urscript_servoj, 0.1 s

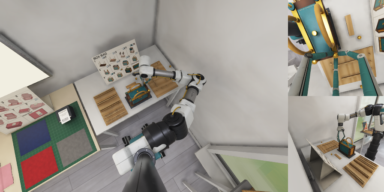R joints 47 61 -51 127 74 -100 105, 462 -287 144, 0 1 -100, 68 -73 -1, 13, tips 0 -15 199, 11 6 198, -10 5 198. Torso joints 425. Base. Camera 31 -38 1118, 31 -18 -93, -50 -87 0
servoj([0.8253, 1.0680, -0.8983, 2.2151, 1.2880, -1.7515, 1.8248])
rq_move(235)
set_thumb([0.000, -0.015, 0.199])
set_index([0.011, 0.006, 0.198])
set_middle([-0.010, 0.005, 0.198])
set_torso([0.425])
set_base([0.000, 0.000, 0.0000])

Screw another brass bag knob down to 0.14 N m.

servoj([0.8279, 1.0712, -0.8997, 2.2168, 1.2926, -1.7502, 1.7732])
rq_move(255)
set_thumb([0.000, -0.014, 0.199])
set_index([0.012, 0.006, 0.198])
set_middle([-0.010, 0.006, 0.198])
set_base([0.000, 0.000, -0.0002])
